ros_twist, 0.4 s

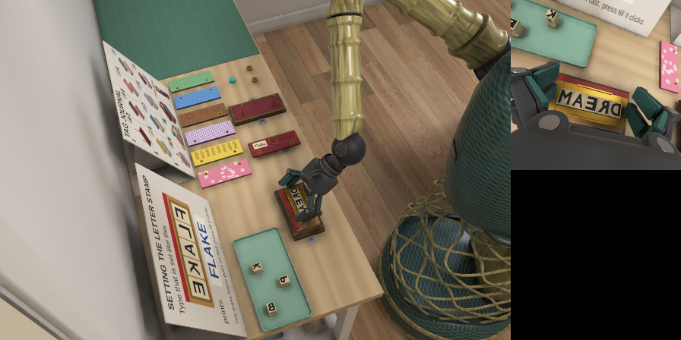R 633 150 66, 60 27 -76, 41 -91 0, 112. Camera 600 847 1203, 11 -57 -81, -99 -10 -6

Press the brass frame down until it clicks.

twist: {linear: {x: -0.001, y: 0.001, z: -0.015}, angular: {x: 0.00, y: 0.00, z: 0.00}}
gripper: {position: 0.112}
